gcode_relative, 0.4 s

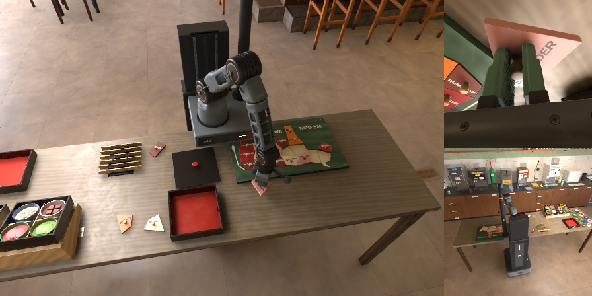R 425 152 77, 0 -1 -100, 85 -52 0, 12. Base. Camera 1076 -150 1148, -63 12 -77, 19 98 0

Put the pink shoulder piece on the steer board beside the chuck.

G91 G1 X-45.4 Y61.5 Z1.3 A-0.4 B0.2 C-27.1 S0.2
